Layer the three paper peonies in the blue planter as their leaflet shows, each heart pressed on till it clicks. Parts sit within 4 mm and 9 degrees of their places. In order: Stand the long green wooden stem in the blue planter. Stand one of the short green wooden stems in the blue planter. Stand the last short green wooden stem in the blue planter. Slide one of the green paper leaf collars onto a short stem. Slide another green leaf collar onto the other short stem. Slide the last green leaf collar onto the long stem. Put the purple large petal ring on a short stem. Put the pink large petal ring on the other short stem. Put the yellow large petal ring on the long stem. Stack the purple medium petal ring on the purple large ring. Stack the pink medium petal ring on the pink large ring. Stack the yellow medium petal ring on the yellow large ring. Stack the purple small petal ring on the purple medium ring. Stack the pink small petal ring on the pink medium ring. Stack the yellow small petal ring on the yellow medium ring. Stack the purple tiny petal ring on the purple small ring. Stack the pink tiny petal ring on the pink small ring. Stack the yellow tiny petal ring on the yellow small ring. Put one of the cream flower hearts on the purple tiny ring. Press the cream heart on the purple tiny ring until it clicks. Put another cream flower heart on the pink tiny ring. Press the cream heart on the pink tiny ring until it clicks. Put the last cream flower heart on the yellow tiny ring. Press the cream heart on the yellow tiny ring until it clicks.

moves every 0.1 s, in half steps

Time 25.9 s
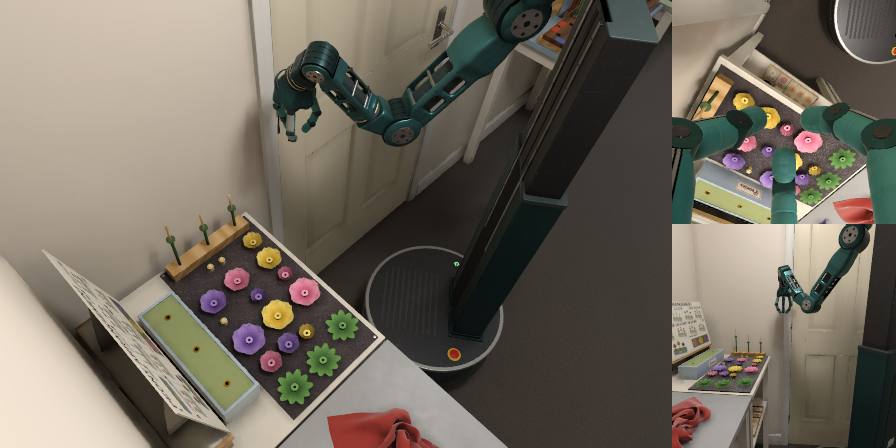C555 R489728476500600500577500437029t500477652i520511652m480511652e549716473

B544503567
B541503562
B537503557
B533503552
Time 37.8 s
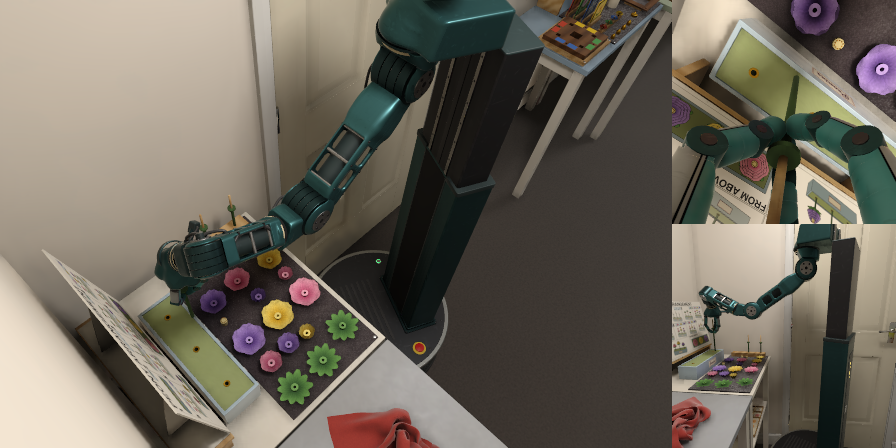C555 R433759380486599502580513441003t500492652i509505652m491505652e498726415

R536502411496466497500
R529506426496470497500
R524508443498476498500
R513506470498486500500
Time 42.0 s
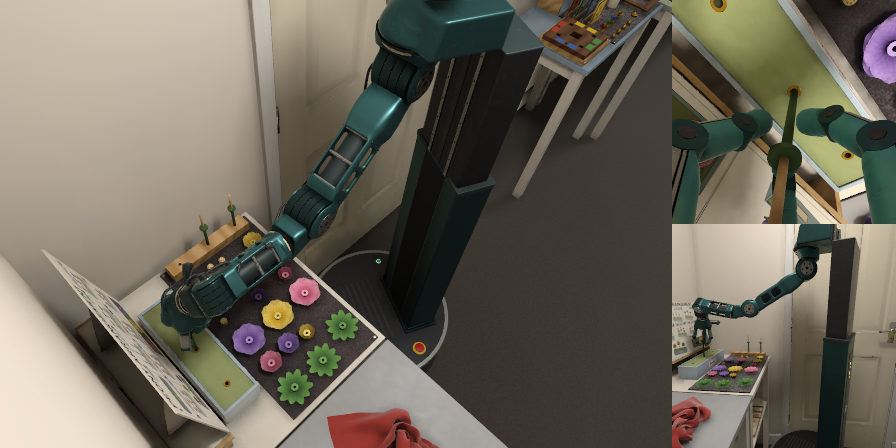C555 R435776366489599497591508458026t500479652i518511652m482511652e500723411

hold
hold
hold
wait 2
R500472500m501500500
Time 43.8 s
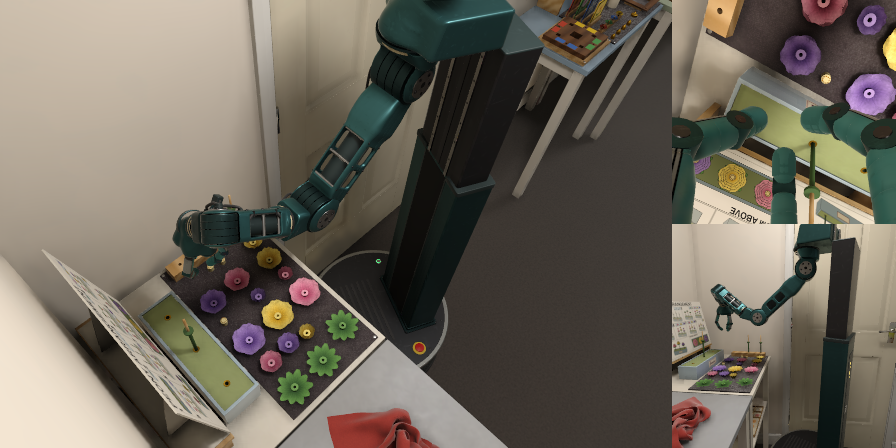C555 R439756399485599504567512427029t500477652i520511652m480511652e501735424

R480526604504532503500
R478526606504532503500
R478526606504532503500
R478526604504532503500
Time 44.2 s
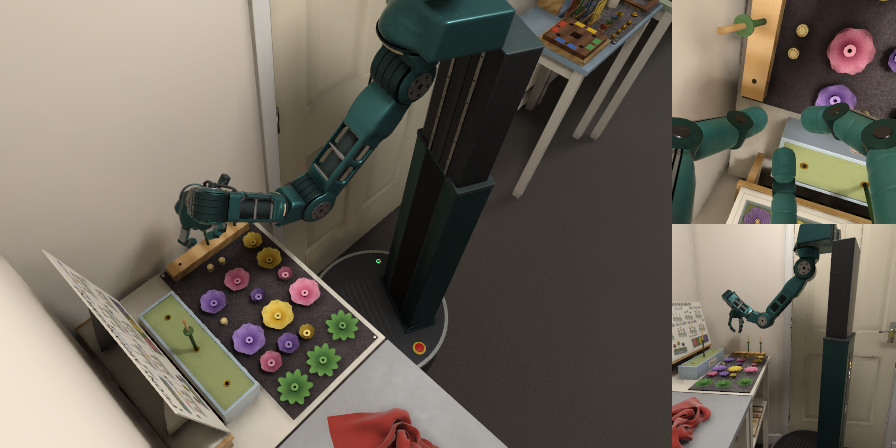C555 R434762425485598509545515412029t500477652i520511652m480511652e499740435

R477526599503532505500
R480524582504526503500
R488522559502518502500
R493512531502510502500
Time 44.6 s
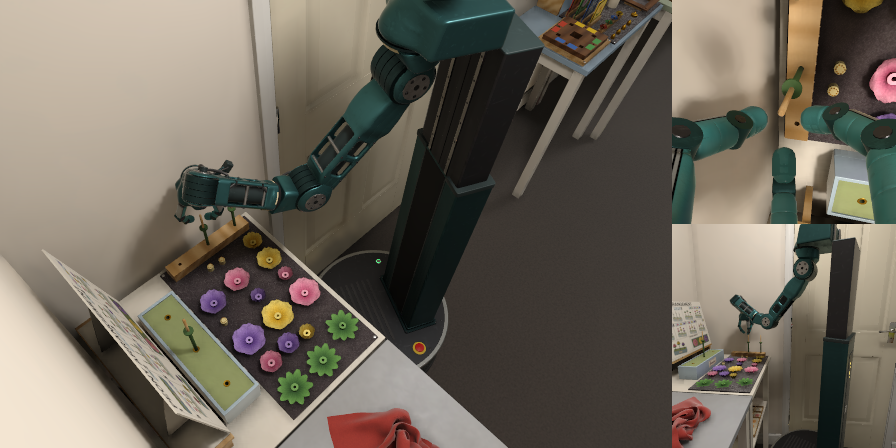C555 R430767442485598514527517405029t500477652i520511652m480511652e498742443

R498504510
hold
R500500498500500500500
R500504500
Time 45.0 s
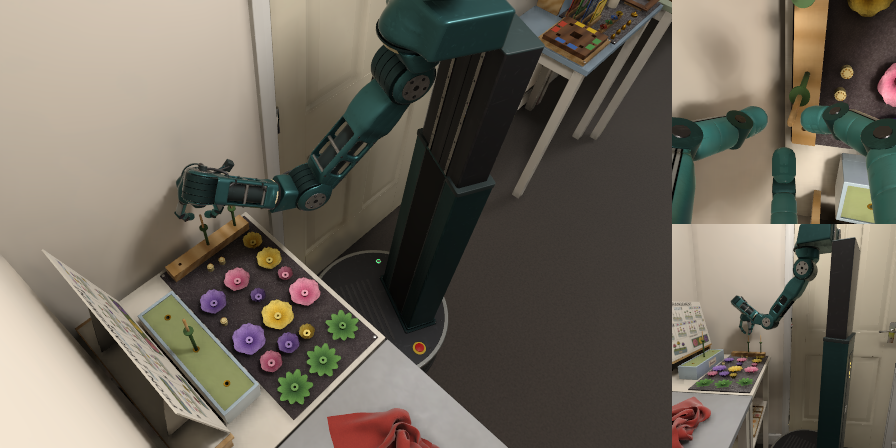C555 R430768444485598514525518405029t500477652i520511652m480511652e498742443

R500524500
R500550500
R502572498
R502580498
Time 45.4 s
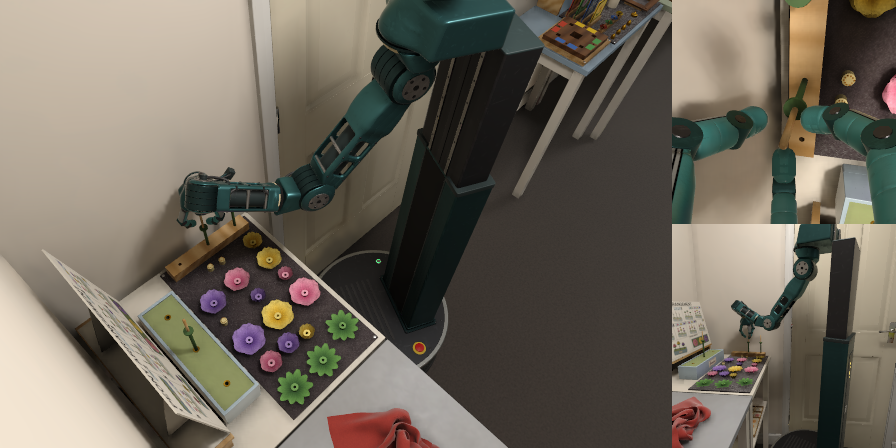C555 R430777444485598514525518405029t500477652i520511652m480511652e500744444

R500576498500500500500
R500562498
R500536500
hold
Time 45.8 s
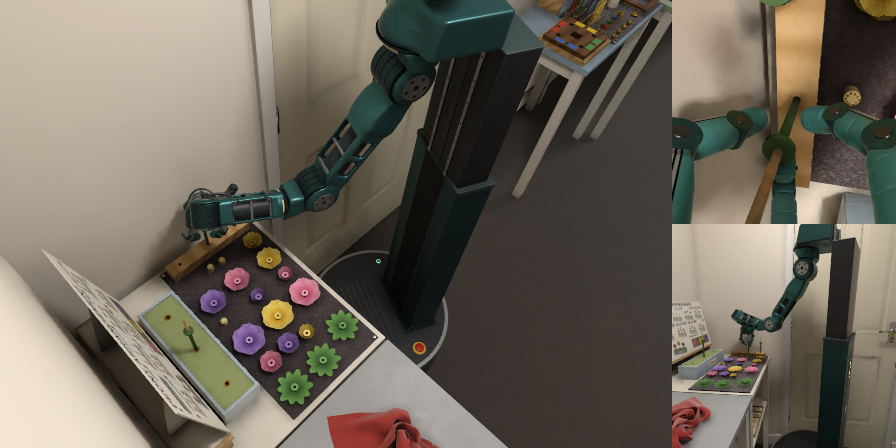C555 R430790443485598515525518405029t500477652i520511652m480511652e503745445

hold
hold
Rt500505500i496498500m504498500
hold
Rt500505500i496497500m504498500
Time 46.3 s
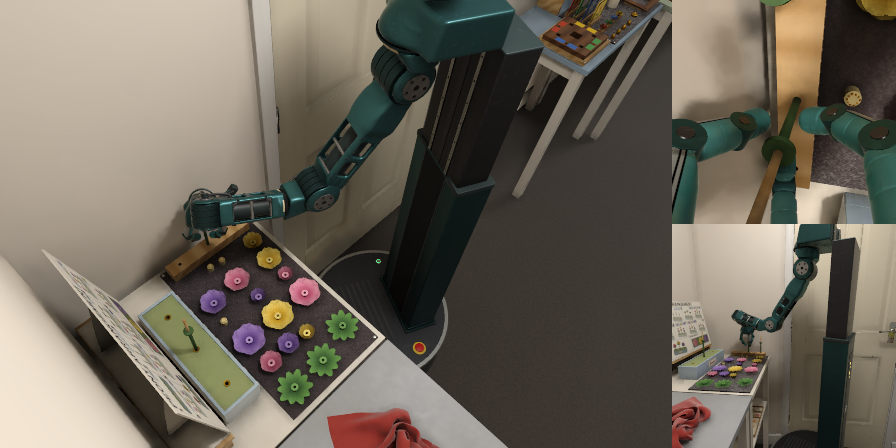C555 R430790443485598514525518405023t500481652i518510653m483510652e503746445

Rt500505500i496497500m504498500
Rt500505500i496497500m504498500
Rt500505500i495497500m504498500
Rt500505500i495497500m504498500
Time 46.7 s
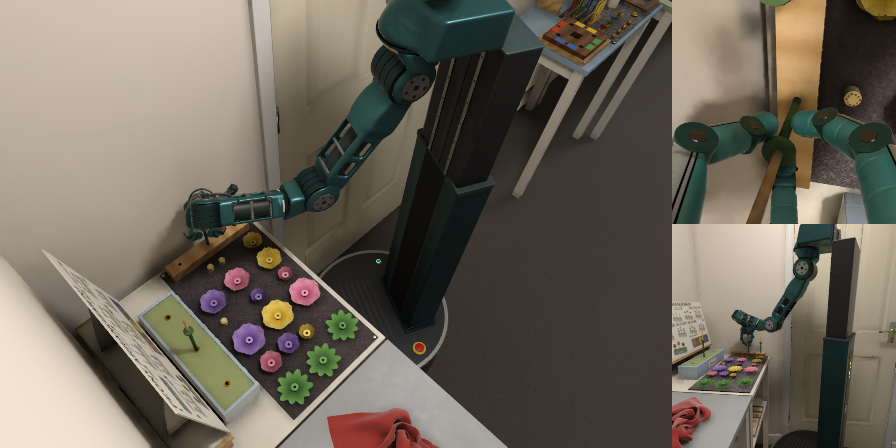C555 R430790443485598514525518405012t500487652i513507653m487508652e503746445

Rt500505500i495497500m504498500
Rt500505500i495497500m504498500
Rt500501500i499499500m501500500
Rt500503498i495497497m505497497
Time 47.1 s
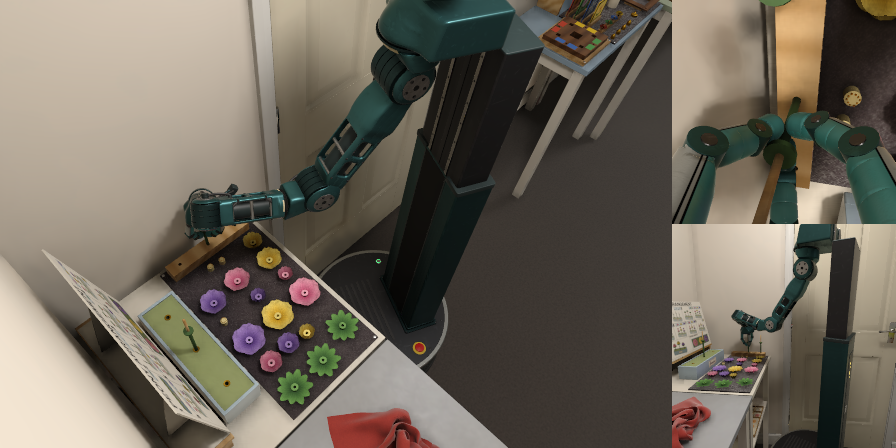C555 R430790443485598514525518405006t500490653i510506654m489507653e503746445

Rt500506496i491495494m509495494
Rt500508495i488493492m512493493
R500500500
R500488500
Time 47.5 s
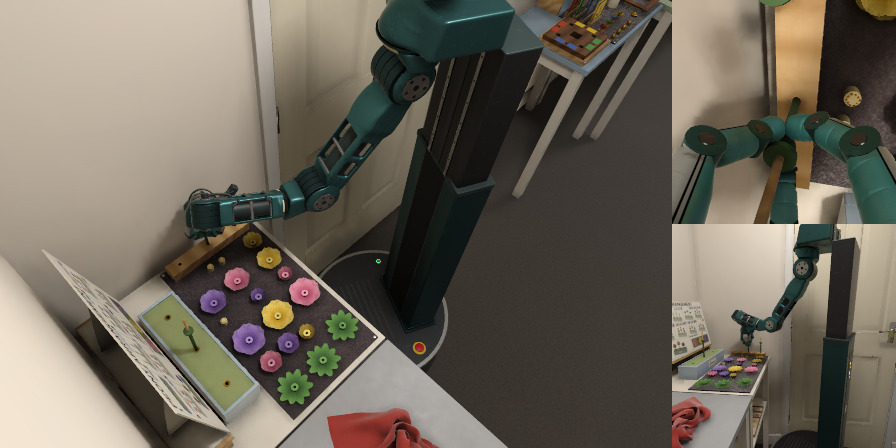C555 R430790443485598514525518405003t500492651i508505652m490506652e503746445

R500466500
R500442500t500506497
R500428500i489494494
R506436479500492498500
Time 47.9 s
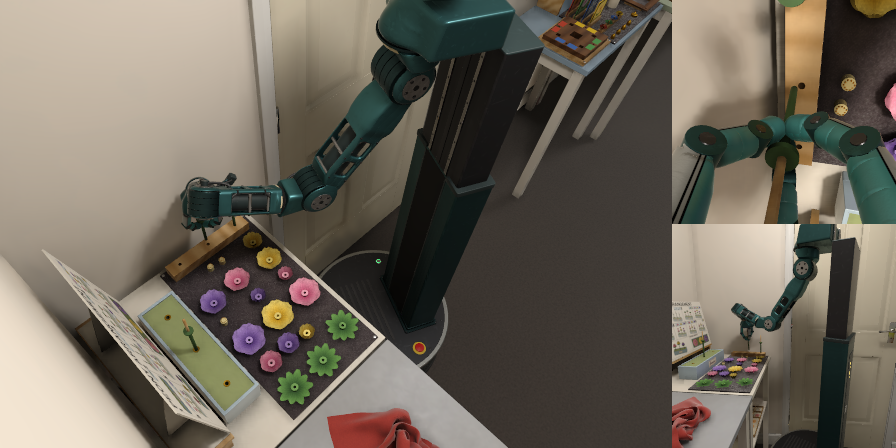C555 R430778443485598514525518405003t500492651i508505652m490506652e501744445

R518462442500480498500
R528484411500470498500
R532490398501466496500
R533490394499464496500
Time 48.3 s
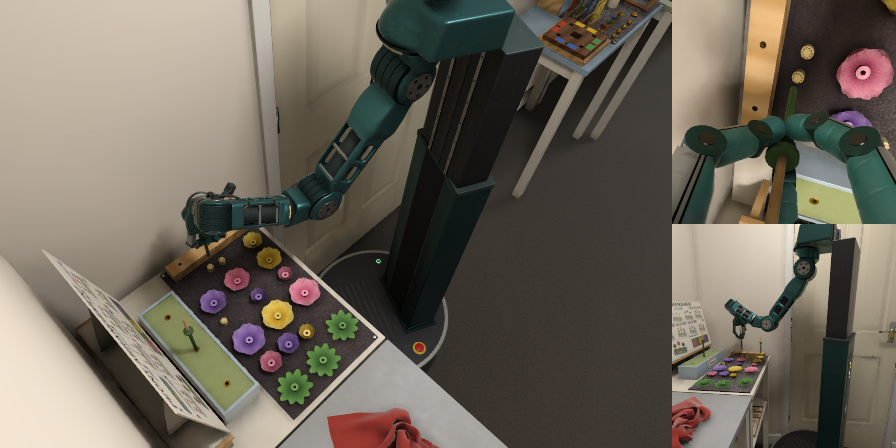C555 R436773424484598511546517413003t500492651i508505652m490506652e504744438

R533490392498464498500
R533490394498464498500
R533490394498464498500
R533490394499464496500
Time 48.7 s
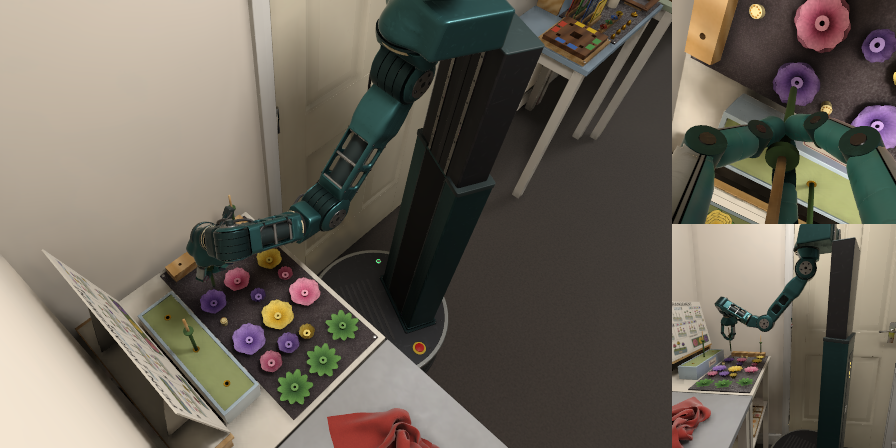C555 R442772404484598507565516426003t500492651i508505652m490506652e507742429

R533492392497464495500
R533490392496464497500i489495493
R533492394498464498500
R533492394498464498500i489495493
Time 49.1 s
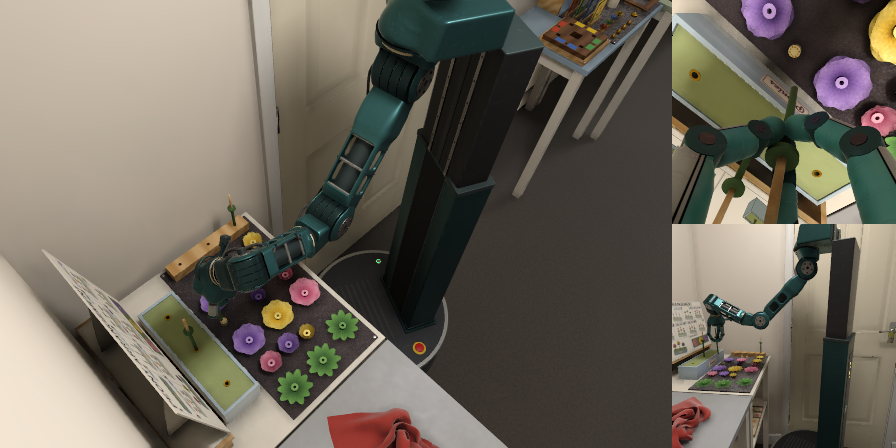C555 R450770378485599502584514448003t500492651i508505652m490506652e510738419

R533492394496462497500i489495493m512494493
R533494394496462497500i489495494
R533498392496464497500i489495494
R529504404498468498500i489495494m511494494
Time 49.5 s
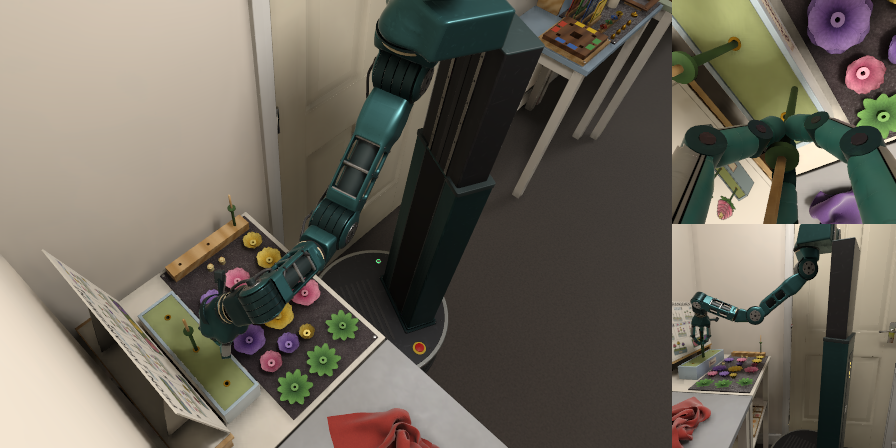C555 R456769358487599497595511470003t500492651i508505652m490506652e512730409

R524508423498474498500i489495494
R515508450498482498500i489495494
R506504479498492500500i488495494
R501500496i488495494
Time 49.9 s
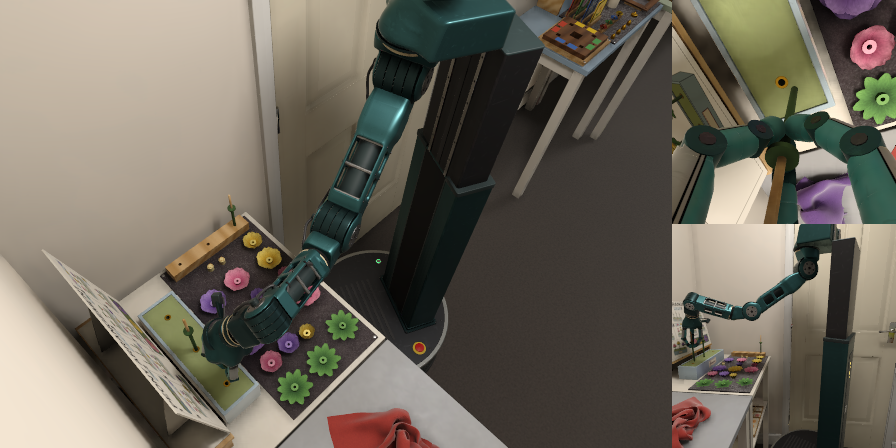C555 R459770346489599495598510483003t500492651i508505652m490506652e513725404

Ri488495493m512494493
R500500502498500500500i488496493m512494493
Ri488496493m511494493
Rt500505498i489496494
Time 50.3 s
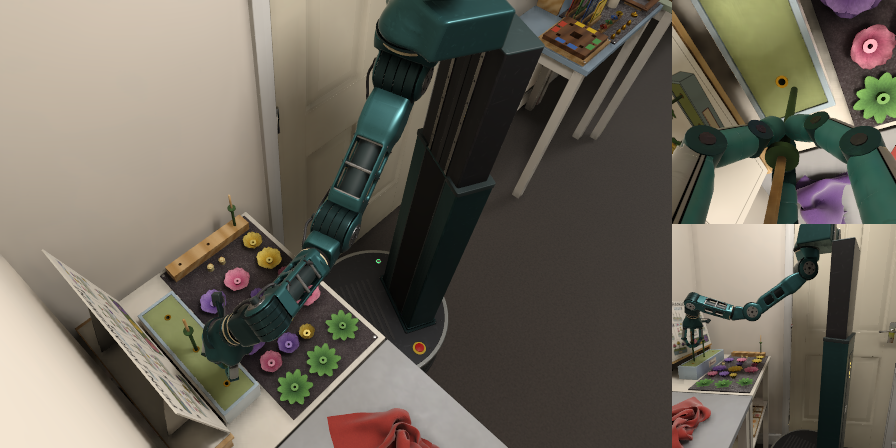C555 R459770346489599494598510483003t500492651i508505652m490506652e513726404

R494502499i488496494
R486506498i488496494
R482510497i488496494
R482514497i488496494m512494494
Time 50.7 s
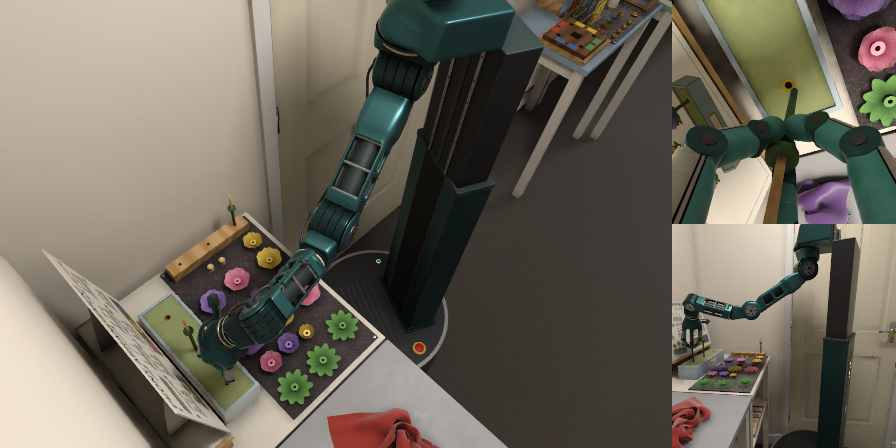C555 R457772346489599495598510483003t500492652i508505652m490506652e512724404

R487514496i488496494m512494494
R494510497i488496493m512494493
R498510500i488496493m512494493
R500512502i488496493m512494493
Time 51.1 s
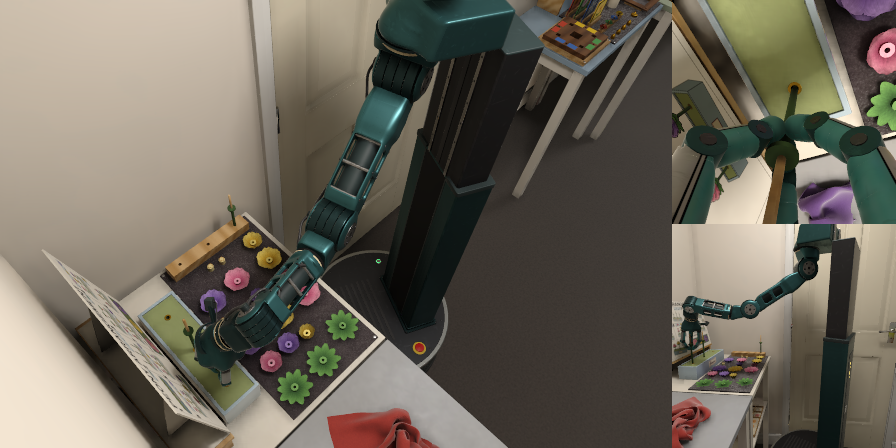C555 R455774345489599495598510483003t500492652i508505652m490506652e511723403

R500512502i488496494m511494494
Ri488496494
Ri488496494m512494494
Ri488496493m512494493
Ri488496493m512494493
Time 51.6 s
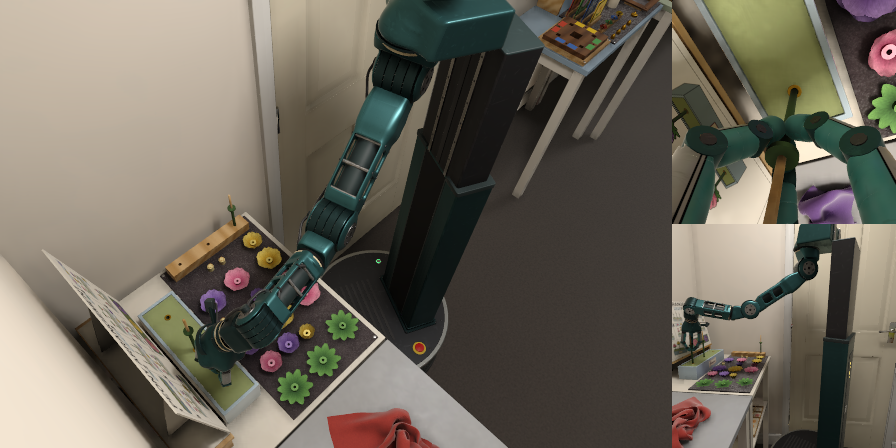C555 R455776346489599494598510483003t500492652i508505652m490506652e511723403

R500506500i488496493m512494493
R500516502496500499500i488496493m512494493
R499530504496500497500i488496493m512494493
R499542504i488496494m512494493
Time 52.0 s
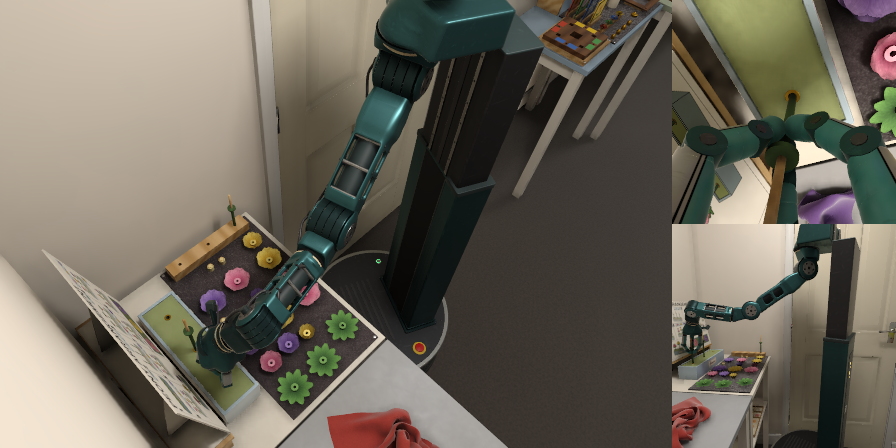C555 R455779346490599493598509483003t500492652i508505652m490506652e511724404

R498540500i488496494m512494493
R498528500i488496494m512494493
R500514500i488496493m512494493
R500506500i488496493m512494493
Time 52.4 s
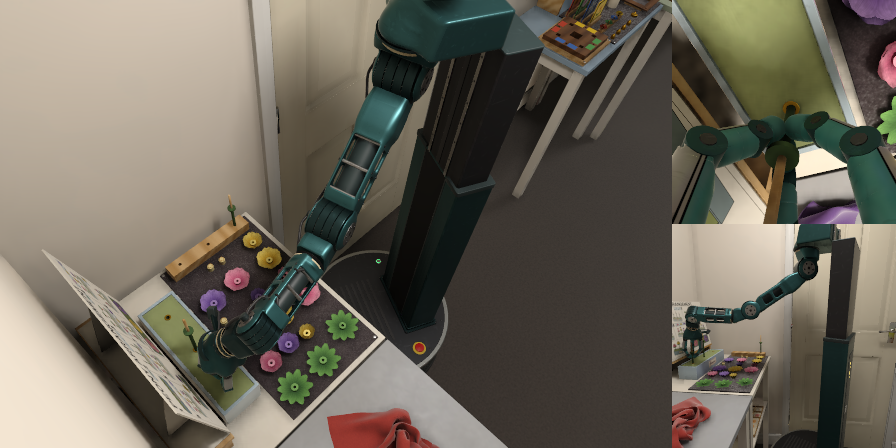C555 R455786346490599493598508483003t500492652i508505652m490506652e511724404

Ri488496493m512494493
Ri488497494m512494493
Ri488497494m512494493
Rt500503499i494498497m506497497
Rt500499500i499500500m501500500
Ri501500500m499500500
Rt500498500i501501500m499501500
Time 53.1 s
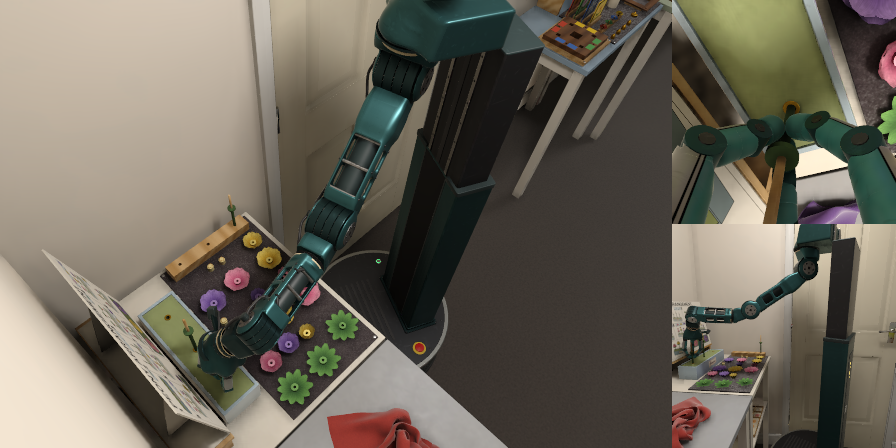C555 R455786346490599493598508483005t500491652i509505652m489506652e510724404

Rt500498500i502501500m498501500
Rt500497500i502501500
R500500500t500491500i507504500m493504500
Rt500487500i510506500m490506500
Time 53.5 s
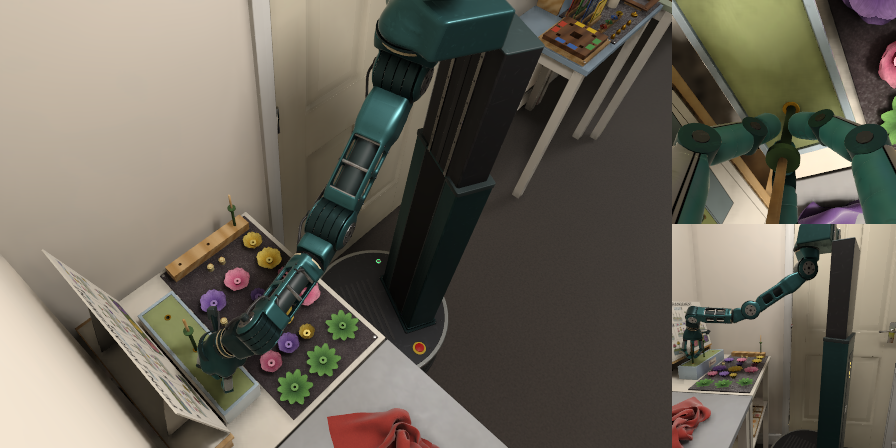C555 R455786346490599493598508483013t500487652i512507652m486508652e510724404

Ri509505500m492504500
Rt500494500
hold
hold
hold
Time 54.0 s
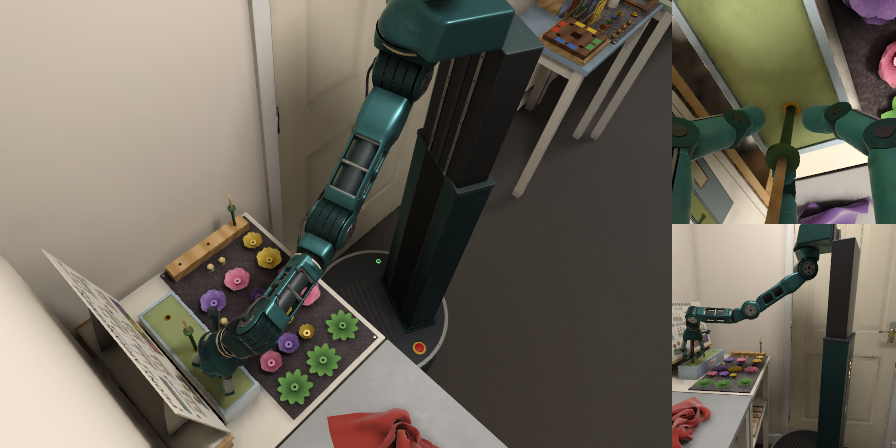C555 R455786346490599493598508483032t500476652i521512652m479512652e511724404

hold
R500472500t500501500i498499499m503499499
R500442500t500505498i493496497m507496497
R500414500t500501500i499499500m501499500
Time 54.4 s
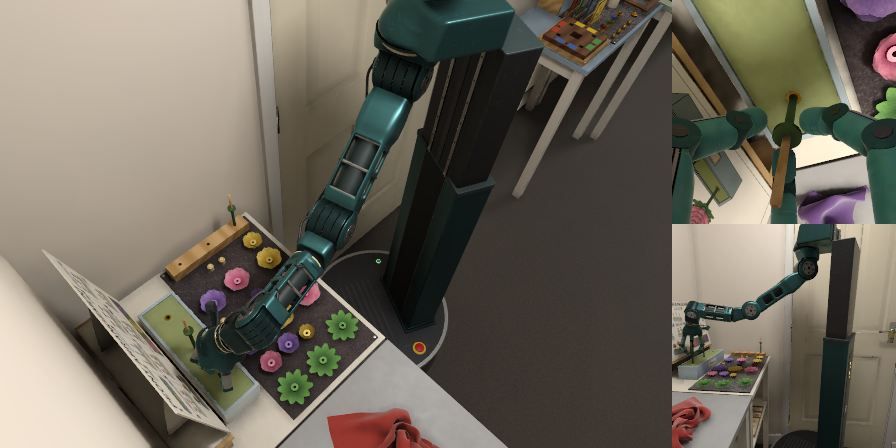C555 R455780346490599493598508483028t500477652i519511651m481511651e511724404

R505404505t500503499i496498499m504498499
R522420524500504500500t500498502i503502502m497502502
R540450550502510500500t500498501
R537478580504516503500t500498501
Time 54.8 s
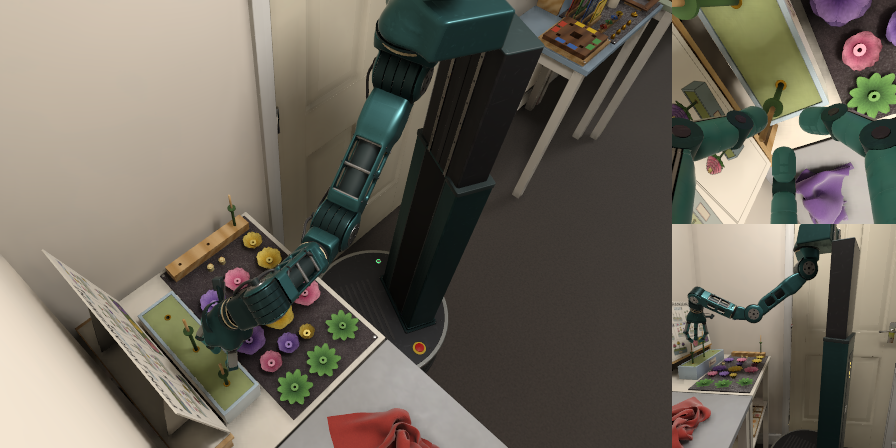C555 R459764351489599493597509480028t500477652i519511652m481511652e513728407

R521494599504518503500
R503502610504520501500
R493502610504520501500
R487502611504522501500
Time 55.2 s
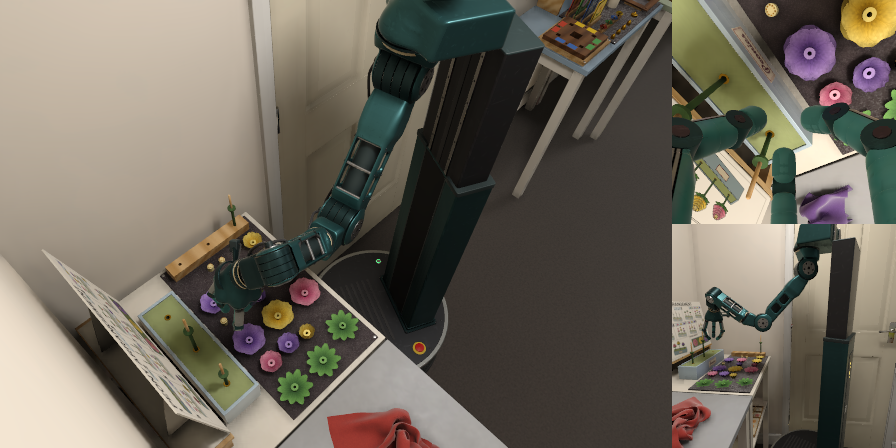C555 R461763375486599496593511465030t500477652i520511653m480512653e516740418

R485504609504524501500
R483502609504526503500
R481502608504526503500
R481502610504526501500
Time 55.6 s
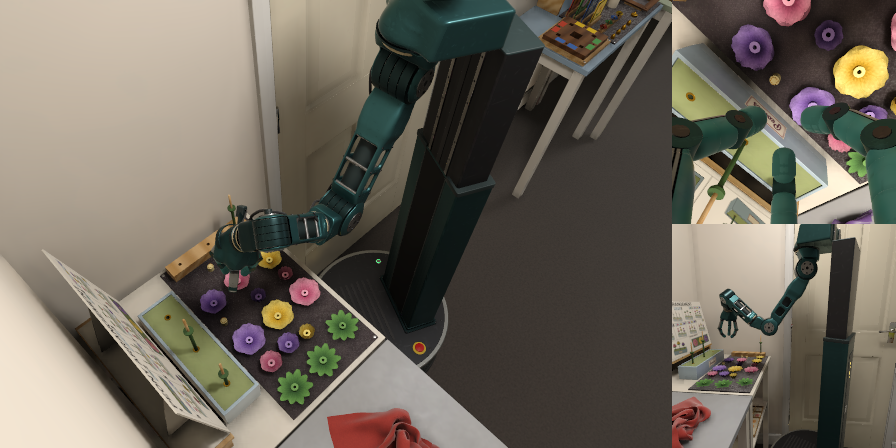C555 R458763398485599500585513449030t500477652i520511653m480512653e516746429

R479502610504528501500
R480500606504530503500
R480500606504530503500
R480502606504532503500
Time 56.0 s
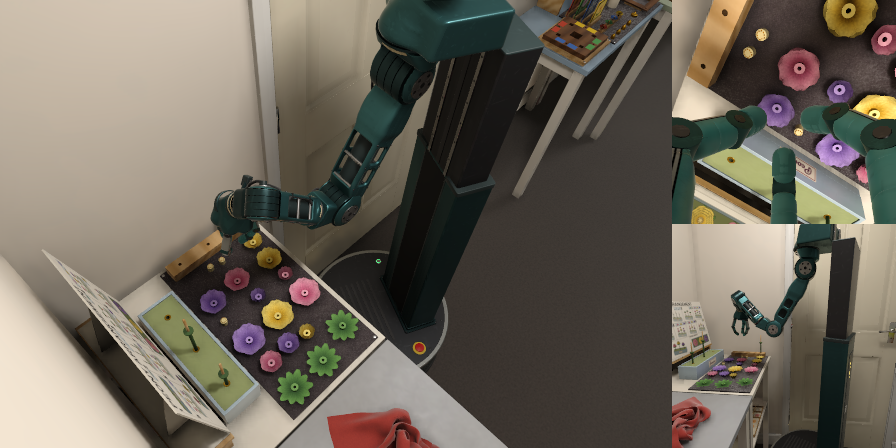C555 R453763422484599505572515432030t500477652i520511653m480512653e515750439

R480504606504534503500
R480502606504534503500
R480504606504534503500
R478506604504536503500
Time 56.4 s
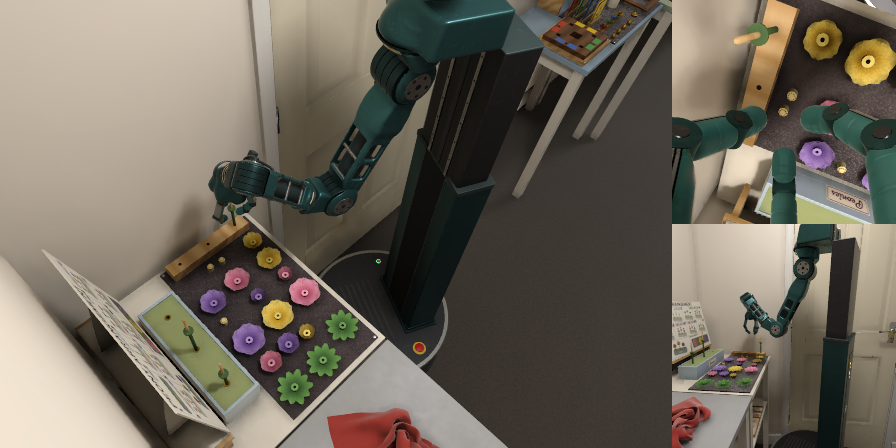C555 R449764444484598510552517416030t500477652i520511653m480512653e514751447

R479510598502536502500
R484516578502530502500
R490522555502522502500
R495516528
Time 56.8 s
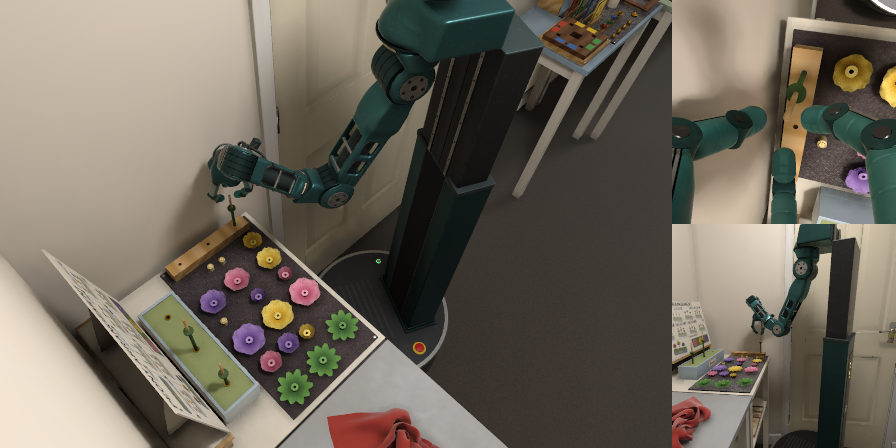C555 R446767460485598514534518408030t500477652i520511653m480512653e512752453

R499506508502504500500
hold
hold
R500526498
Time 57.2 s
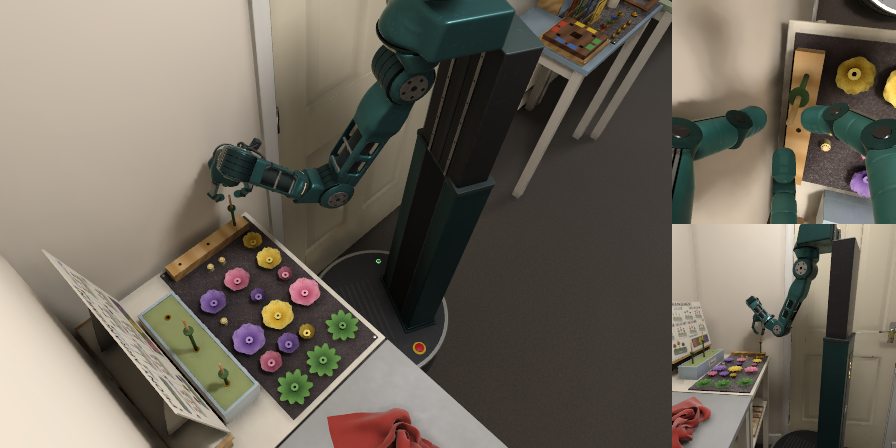C555 R446768460485598515533519408030t500477652i520511653m480512653e512752453

R500554500
R502574500
R502578498
R500574498
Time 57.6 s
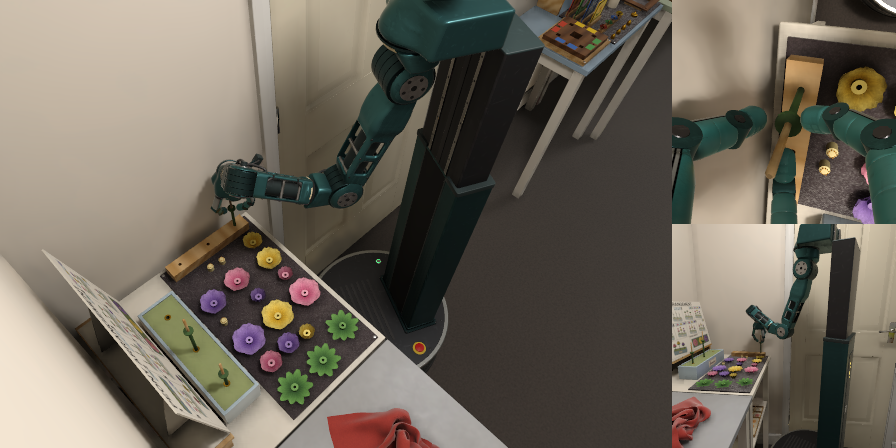C555 R447784460486598515533519408030t500477652i520511653m480512653e518754455

R500562498
R500538500
hold
hold
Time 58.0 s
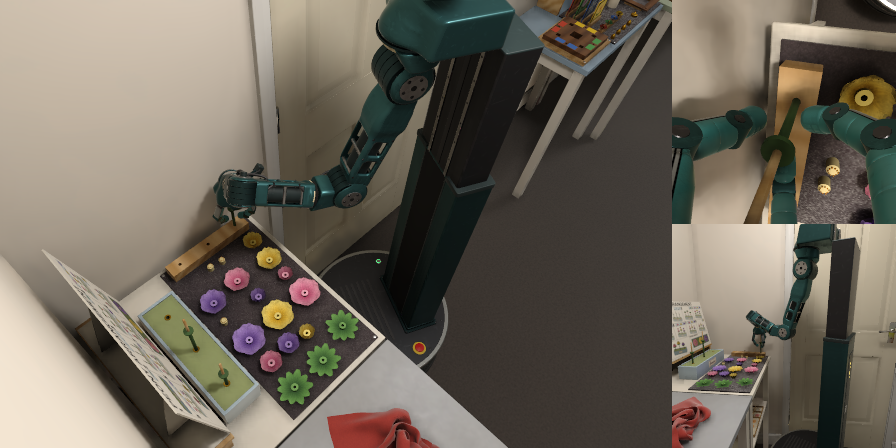C555 R446790460485598515533519408030t500477652i520511653m480512653e521755456

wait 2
Rt500503500i497498500m503498500
Rt500505500i495497500m505497500
Rt500505500
Rt500505500i495497500m505497500
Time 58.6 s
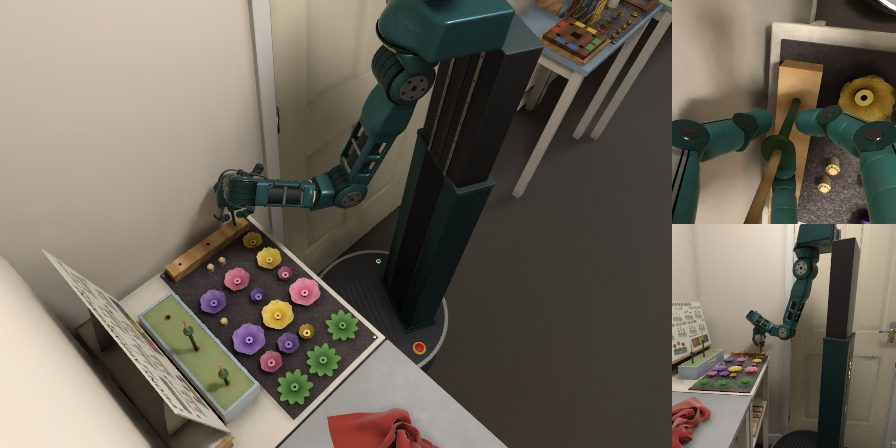C555 R446790460485598515533519408020t500482652i516509653m484509653e521755456

Rt500505500i495497500m505497500
Rt500505500i495497500m505497500
Rt500505500i495497500m505497500
Rt500505500i495497500m505497500
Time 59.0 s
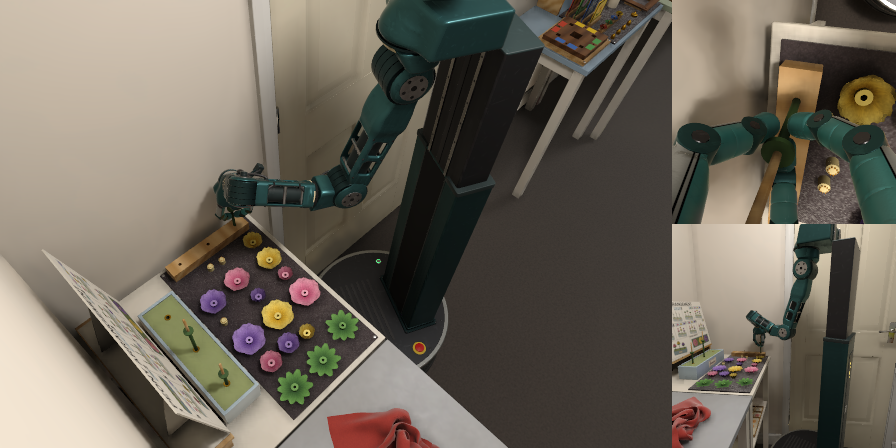C555 R446790460485598515533519408008t500488653i510506653m489506653e521755456

Rt500505500i495497500m505497500
Rt500502499i497498498m504498498
Rt500504497i493496495m508496495
Rt500507495i489493492m512493492
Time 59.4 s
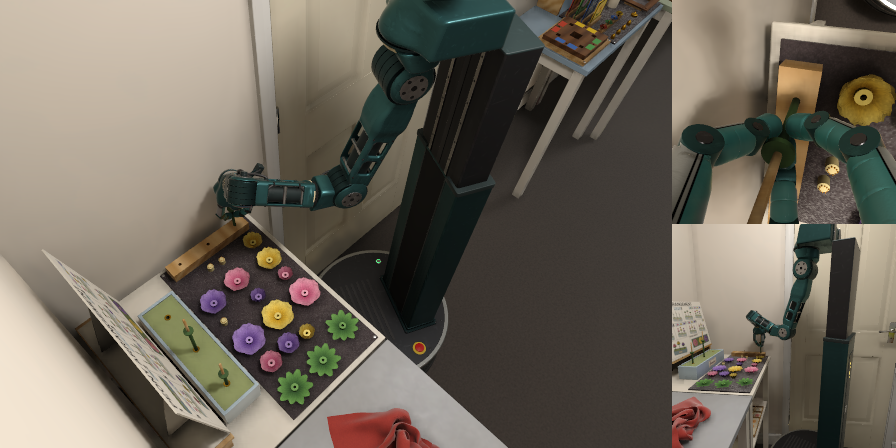C555 R446790459485598515533519408005t500490652i509505653m491505653e521755456

R500496500t500508495i488493492m512493492
R500478500t500507496
R500454500i489494494
R500434500
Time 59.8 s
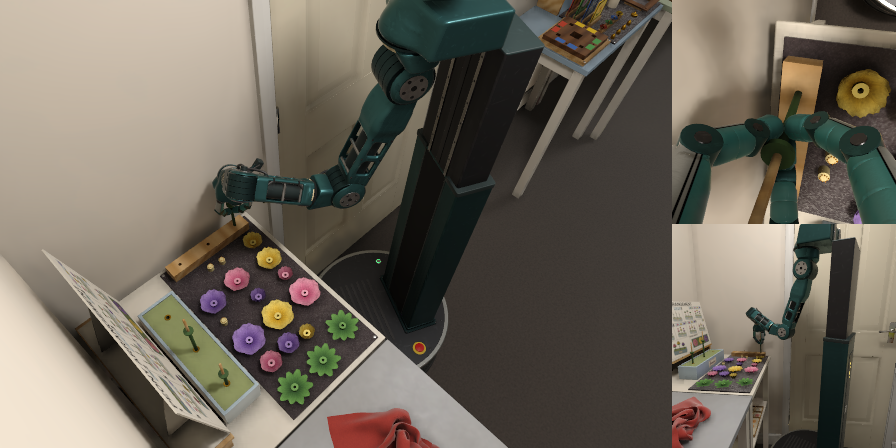C555 R446784459485598514533519408004t500490651i508505652m491505653e519755455

R499428496500498500500
R487448467500490500500
R475474435500482498500
R468486413499478496500
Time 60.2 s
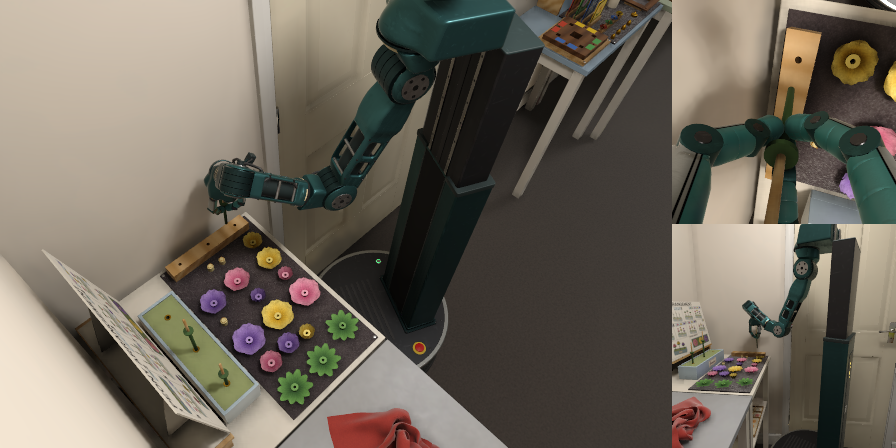C555 R443774451485598513542518411003t500490651i508505652m491505652e514752451

R468486405499476496500
R468486405498474498500
R467488407496474497500
R465488407496474497500
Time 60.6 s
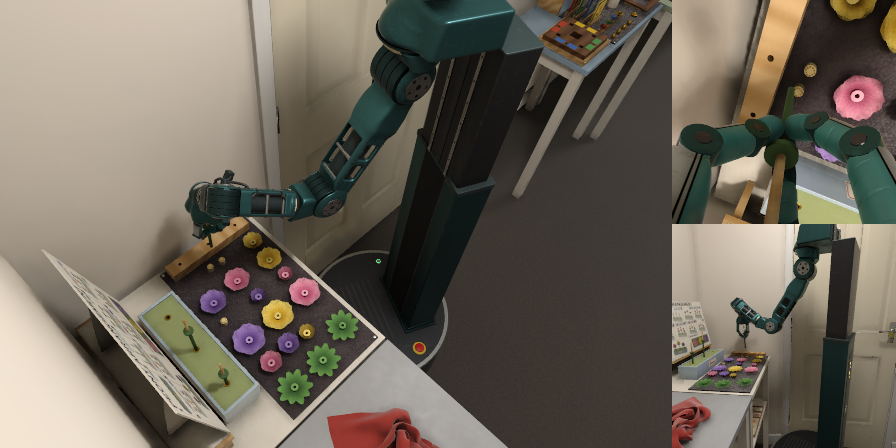C555 R436772430485599509558516420003t500490651i508505652m491505652e507747442

R466488405496474497500
R466490403496474499500
R466490405498476500500
R466492405498474498500
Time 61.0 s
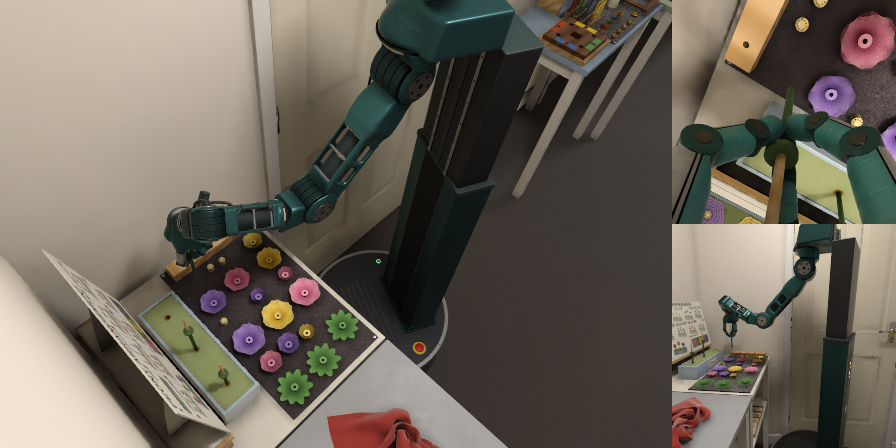C555 R429770412486599506570514430003t500490651i508505652m491505652e500739432

R465494407496474497500t500506498i488494493m512494493
R468498405496474497500
R467500409496476499500
R473506424496480499500
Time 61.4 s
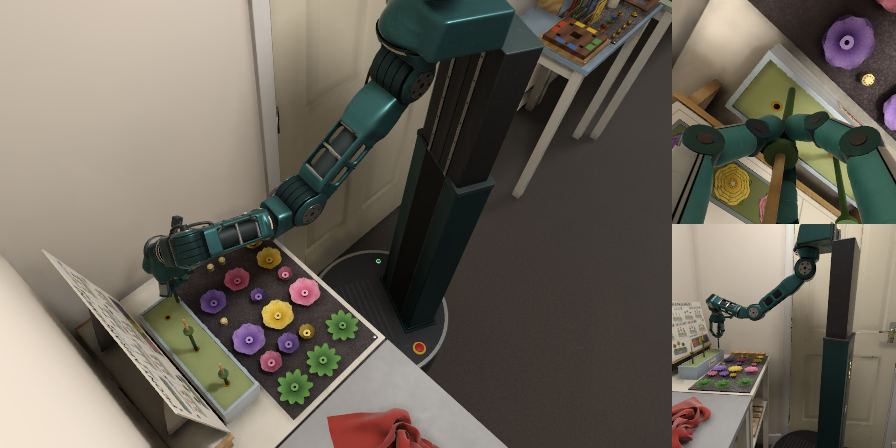C555 R421769390487599501583511446003t500491652i508505652m491505652e494728422

R479508444498484500500
R489506470
hold
R500500502498500500500
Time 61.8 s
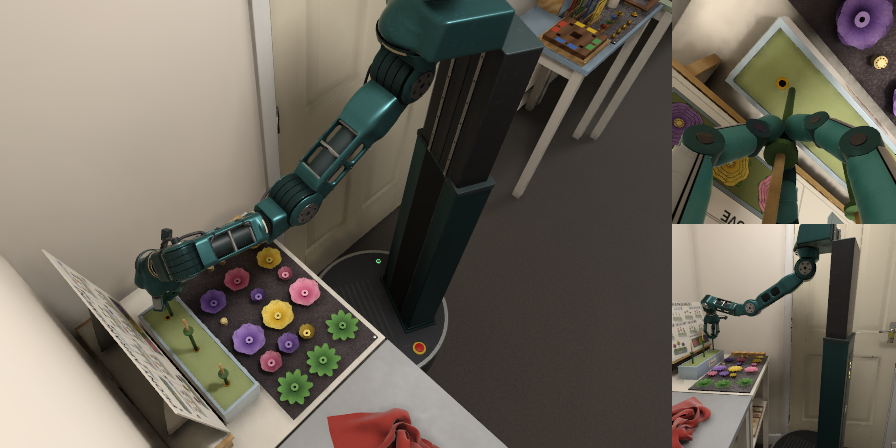C555 R419770384488599500586511451003t500491652i508505652m491505652e491722418

hold
hold
R492504501
R486510502
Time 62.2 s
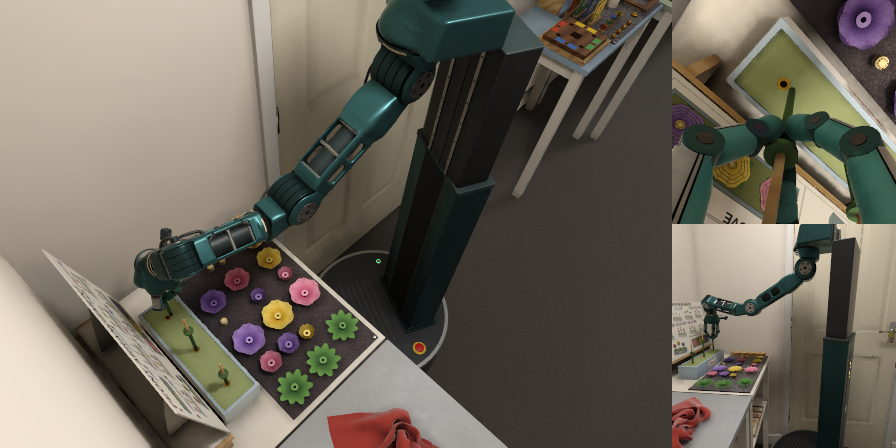C555 R418771384488599500586510451003t500491652i508505652m491505652e491722418

R484512501
R486514502
R492512501
R498510502
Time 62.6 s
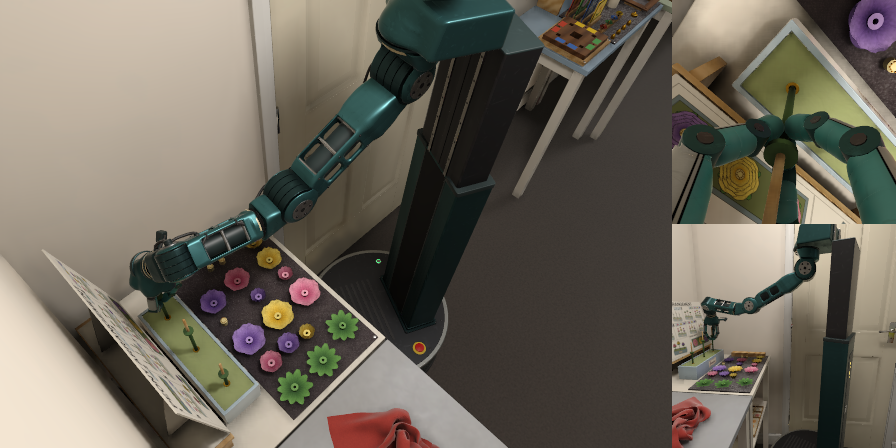C555 R416774385488599500586510450003t500491652i508505652m491505652e489719418

R500512500i488494493m512494493
R500514500i488494493m512494493
Ri488495493m512494493
Rt500506497i488495493m512494493
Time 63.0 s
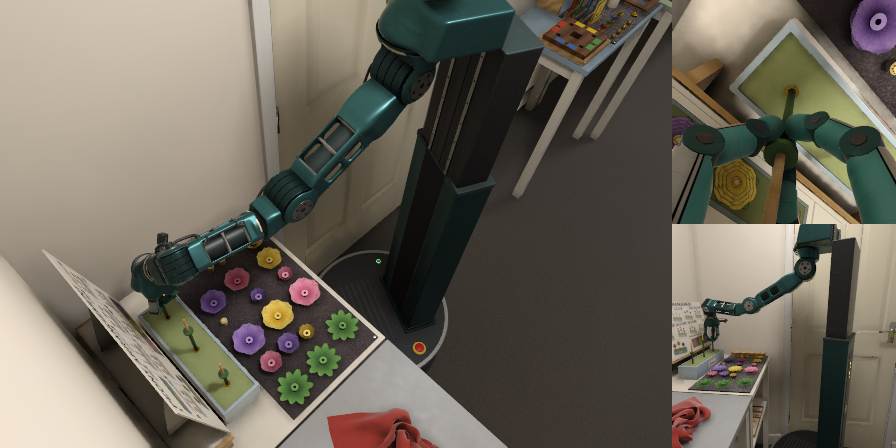C555 R416776385488599500586510450003t500491652i508505652m491505652e489719418

R500500500i488495493m512494493
Ri488495493m512495493
R500502500i488495493m512495493
R498510500i488495493m512495493
R496522501498500498500i488495493m512495493
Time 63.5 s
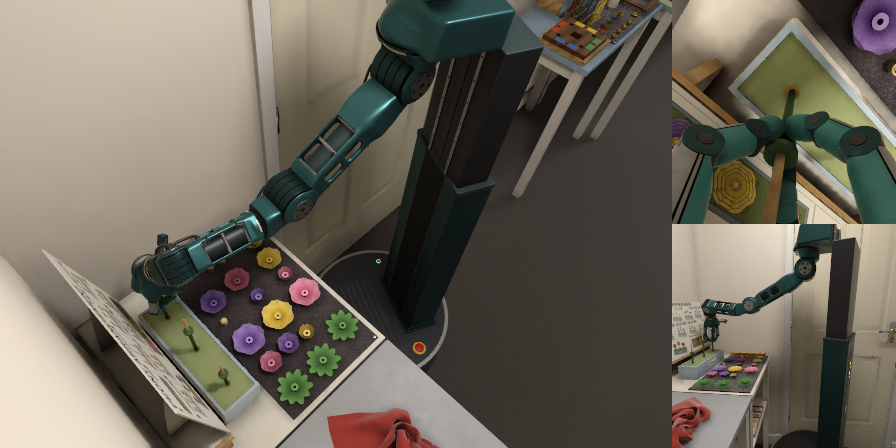C555 R416777385488599500586510451003t500491652i508505652m491505652e489719418

R498536502i488495493m513495493
R500542502i488495493m513495493
R500536500i488495493m513495493
R500522500i488495493m513495493
